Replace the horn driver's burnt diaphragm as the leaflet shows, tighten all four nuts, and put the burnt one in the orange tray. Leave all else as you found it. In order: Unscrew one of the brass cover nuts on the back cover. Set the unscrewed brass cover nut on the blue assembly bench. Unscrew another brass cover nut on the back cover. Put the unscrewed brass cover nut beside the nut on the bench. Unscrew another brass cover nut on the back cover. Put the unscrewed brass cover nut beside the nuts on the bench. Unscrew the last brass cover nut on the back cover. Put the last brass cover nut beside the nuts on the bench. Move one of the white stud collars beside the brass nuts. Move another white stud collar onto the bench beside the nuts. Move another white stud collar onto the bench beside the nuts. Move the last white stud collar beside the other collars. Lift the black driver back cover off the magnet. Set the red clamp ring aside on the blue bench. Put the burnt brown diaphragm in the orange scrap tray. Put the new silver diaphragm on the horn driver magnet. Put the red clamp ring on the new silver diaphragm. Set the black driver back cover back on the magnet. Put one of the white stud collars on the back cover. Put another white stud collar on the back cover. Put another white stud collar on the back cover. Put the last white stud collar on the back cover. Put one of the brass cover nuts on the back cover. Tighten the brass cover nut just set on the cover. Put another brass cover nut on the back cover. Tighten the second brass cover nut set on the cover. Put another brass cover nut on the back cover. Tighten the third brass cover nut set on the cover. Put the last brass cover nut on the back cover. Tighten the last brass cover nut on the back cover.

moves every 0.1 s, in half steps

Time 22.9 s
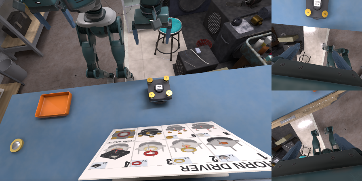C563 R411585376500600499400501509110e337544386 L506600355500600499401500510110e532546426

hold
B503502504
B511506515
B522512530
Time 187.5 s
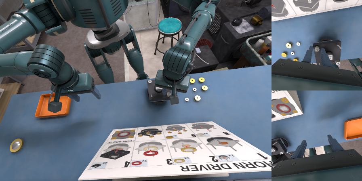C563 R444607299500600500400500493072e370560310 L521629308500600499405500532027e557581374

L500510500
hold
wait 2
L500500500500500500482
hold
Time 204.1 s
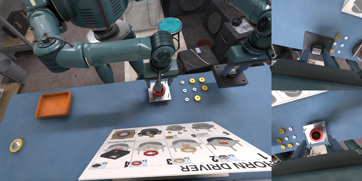C563 R512621316500600501400500494072e437565316 L580616320500600500400500494041e571574394

R500500500
hold
hold
R501520502497500500500
R503538503497502500500
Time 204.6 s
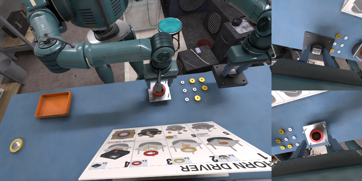C563 R512624316500600499400500494072e437566316 L580616320500600500400500494041e571574394

R503542503
R501536502
R500528500
R500520500
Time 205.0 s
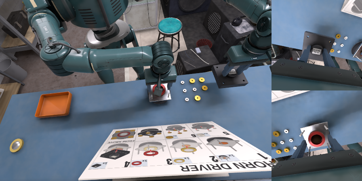C563 R512631316500600499400500495072e437570316 L580616320500600500400500494041e571574394

R500512500
R500508500
hold
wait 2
R500500500500500500475
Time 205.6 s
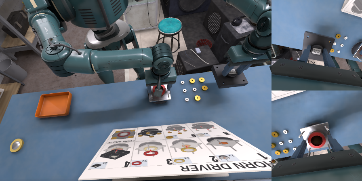C563 R512632316500600499400500495072e437571316 L580616320500600500400500494041e571574394

hold
hold
hold
hold
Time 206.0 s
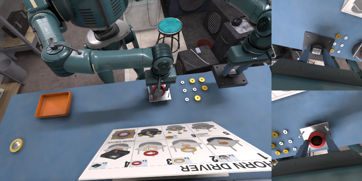C563 R512632316500600499400500495057e437571316 L580616320500600500400500494041e571574394

hold
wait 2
R500488500
R500474500
R500456500
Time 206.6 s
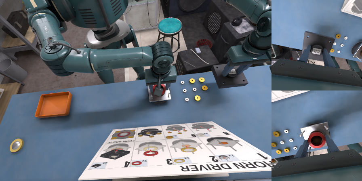C563 R512630316500600499400500495056e437570316 L580616320500600500400500494041e571574394

R496446501
R473458499
R448476496
R420490493
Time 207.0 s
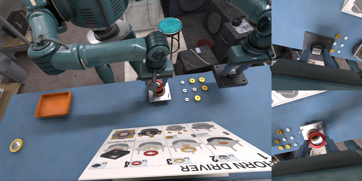C563 R509622316500600499400500495056e431565313 L580616321500600500400500494041e571574394

R401498492
R401516492
R413536494
R433560497
